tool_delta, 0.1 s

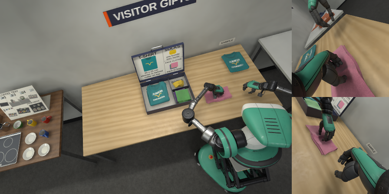R 656 1357 709, -4 100 4, -66 -5 75, 29, tips 15 25 124, 20 69 125, 4 69 125, -13 69 122, -28 71 109. L 440 1450 737, 3 100 1, -98 3 -19, 38, tips 15 -19 124, 21 -71 125, 4 -71 125, -12 -71 122, -28 -75 110. Base. Camera 2270, -14 87 47, 99 16 0

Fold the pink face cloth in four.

R500500500500500500499t500500500i500501501m500500500r500501500l500500500 L500500502500500500491t500495500i500505500m500505500r500506500l500504500
